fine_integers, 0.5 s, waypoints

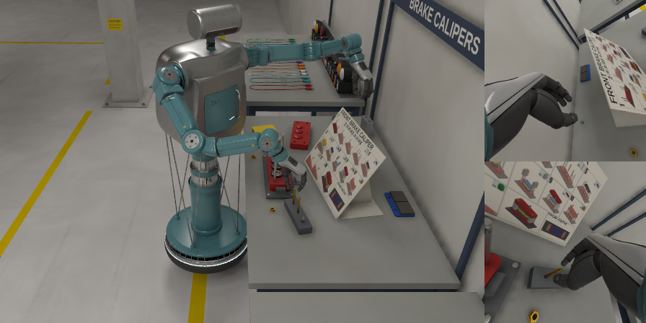R 641 -103 107, 0 0 -100, 89 46 0, 12, tips 15 27 124, 15 66 125, 6 43 74. L 584 386 319, 0 0 -100, -98 18 0, 26, tips 16 -26 124, 24 -67 125, 6 -67 125. Base. Camera 1457 -1223 1074, -59 61 -53, 71 70 1
64109,-10308,10693,16250,26854,-41,1240,1548,2729,12435,1540,6594,12527,622,4344,7419,58409,38557,31872,20102,-24124,-44,2588,1559,-2628,12446,2373,-6686,12495,643,-6746,12527,0,0,0

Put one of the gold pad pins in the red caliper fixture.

64140,-10339,6325,16253,26849,-31,1269,1561,2693,12442,1524,6640,12533,617,4337,7423,58400,38554,31871,20102,-24123,-45,2566,1545,-2644,12445,2377,-6692,12493,645,-6792,12534,2,-1,-1
